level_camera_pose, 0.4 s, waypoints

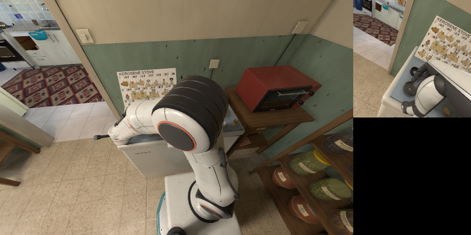R -321 676 404, -17 98 0, -15 -3 99, 47, tips 22 20 177, 21 114 178, 9 62 106, -14 57 94, -31 55 85. Base. Head -8 50. Camera 708, 0 77 64, 100 0 0
R420669351483598500485497599047t500500500i500500500m500500500r500500500l500500500 B500500500 E500500

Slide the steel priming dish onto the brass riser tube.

R420669351483598500486497599038t500506500i500494500m500500499l501500500
